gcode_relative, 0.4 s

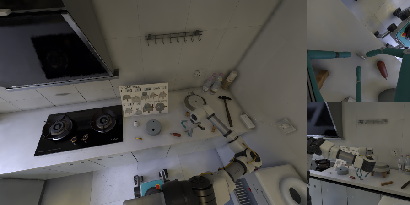R 439 -381 16, 0 0 -100, -19 98 0, 48, tips 0 -30 168, 26 15 167, -26 15 167. Base. Camera 104 -23 1025, 56 -10 -82, -18 -98 -1

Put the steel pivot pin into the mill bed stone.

G91 G1 X-0.1 Y-0.4 Z-5.8 A-0.4 B0.1 C-2.0 S45.1
M100 (thumb) 0.0 2.2 0.0
M100 (index) -2.2 -1.1 -0.1
M100 (middle) 2.2 -1.1 -0.1
